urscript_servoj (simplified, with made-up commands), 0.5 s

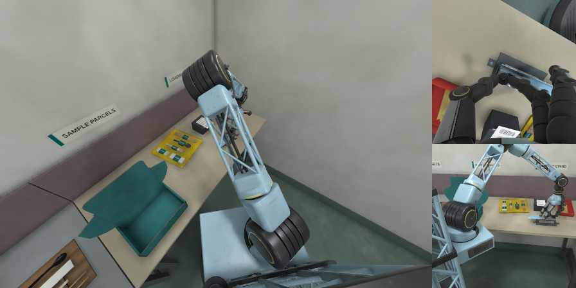R joints -26 50 -46 97 44 53 166, 760 -59 82, 1 1 -100, -91 40 -1, 19, tips 0 -23 176, 30 99 175, 0 19 178, -30 95 176. Torso joints 472. Camera 16 192 819, 63 -10 -77, -15 -99 0
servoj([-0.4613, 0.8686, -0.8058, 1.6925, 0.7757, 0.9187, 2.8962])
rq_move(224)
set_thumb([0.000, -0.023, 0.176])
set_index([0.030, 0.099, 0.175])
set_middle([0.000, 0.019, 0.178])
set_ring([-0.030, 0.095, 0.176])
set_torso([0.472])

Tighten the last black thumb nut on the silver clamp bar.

servoj([-0.4138, 0.8299, -0.7303, 1.6919, 0.6994, 0.8902, 2.5921])
rq_move(220)
set_thumb([0.000, -0.024, 0.176])
set_middle([0.000, 0.020, 0.178])
set_ring([-0.030, 0.094, 0.177])
